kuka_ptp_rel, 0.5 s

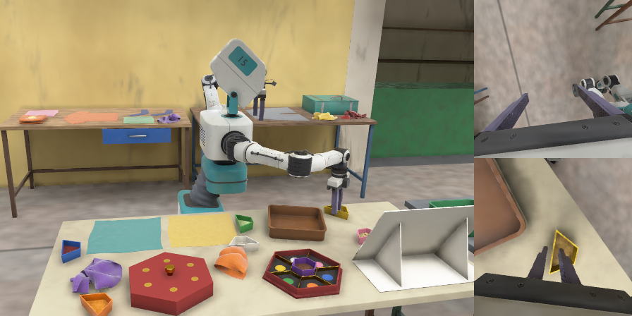R joints 93 58 -97 97 -89 81 -93, 491 -310 834, 7 5 -100, 75 66 8, 28. L joints 10 122 4 93 123 -102 5, 333 496 1085, 0 0 -100, 0 -100 0, 128. Torso joints 283. Base. Camera -330 -1913 1606, 21 93 -30, 98 -21 4

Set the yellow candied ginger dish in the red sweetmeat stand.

R: PTP_REL {A1 0.01, A2 -0.41, A3 0.01, A4 -0.55, A5 0.26, A6 0.47, A7 -0.01}
R: GRIP(9.3)
